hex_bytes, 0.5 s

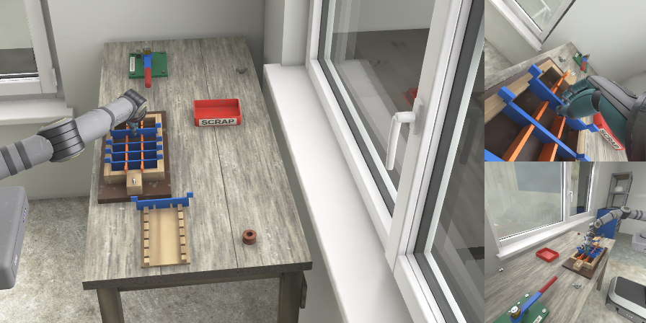R -314 1091 1605, -1 99 12, -12 -12 98, 0, tips 13 33 105, 20 46 105, 6 46 105. Base. Camera 1151, 1 60 80, 100 -1 0

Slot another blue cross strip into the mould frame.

8037EB8AE8167FB800FFF80E8087F6800800800800800800800800800
